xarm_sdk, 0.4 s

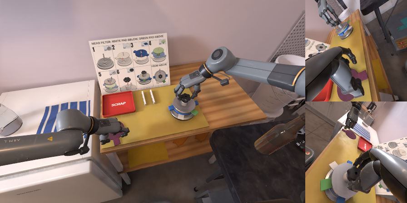R 565 -206 123, 0 0 -100, 6 100 0, 45, tips 17 16 124, 26 78 125, 6 77 125, -14 43 56. L 416 129 51, 0 1 -100, -45 89 1, 27, tips 17 -16 108, 27 -76 109, 6 -44 75, -13 -40 67. Base. Head -5 50. Camera 126 -7 628, 64 -6 -77, -9 -100 0
right.set_servo_cartesian([564.7, -206.1, 123.2, 179.9, -0.2, 176.5])
right.set_gripper_position(399)
right.move_thumb(17.0, 15.9, 123.6)
right.move_index(26.4, 77.9, 124.9)
right.move_middle(5.6, 76.9, 125.5)
right.move_ring(-13.5, 42.5, 56.4)
left.set_servo_cartesian([416.1, 128.8, 50.5, 179.5, 0.5, -153.5])
left.set_gripper_position(241)
left.move_thumb(17.0, -16.5, 108.0)
left.move_index(26.7, -76.2, 109.0)
left.move_middle(5.6, -44.1, 74.6)
left.move_ring(-13.1, -40.4, 66.7)
base.move(0.0, 0.0, 0.0)
head.move(-5.0, 50.0)

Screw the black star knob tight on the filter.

right.set_servo_cartesian([564.0, -205.3, 122.2, 179.5, 0.0, 227.9])
right.set_gripper_position(520)
right.move_thumb(17.0, 8.8, 123.6)
right.move_index(27.4, 85.0, 124.9)
right.move_middle(5.6, 84.6, 124.5)
right.move_ring(-13.4, 40.2, 65.0)
left.set_servo_cartesian([416.5, 129.1, 50.4, 179.5, 0.4, -153.5])
left.set_gripper_position(242)
left.move_thumb(17.0, -16.3, 108.1)
left.move_index(26.8, -76.2, 109.1)
left.move_middle(5.6, -44.1, 74.7)
left.move_ring(-13.4, -40.2, 66.1)
base.move(0.1, 0.0, 0.0)
head.move(-5.0, 49.9)
